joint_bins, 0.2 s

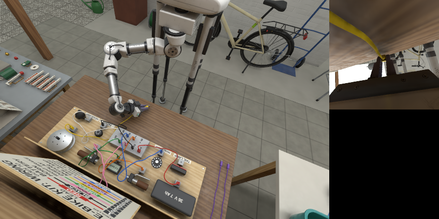R joints 66 85 -111 103 -50 95 -117, 541 -31 825, -71 41 -57, -50 -87 0, 12. Torso joints 641. Base. Camera 1041 254 1658, -54 -16 -83, -41 91 9

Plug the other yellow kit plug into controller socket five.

137 144 145 143 132 119 146 0 128 128 128 128
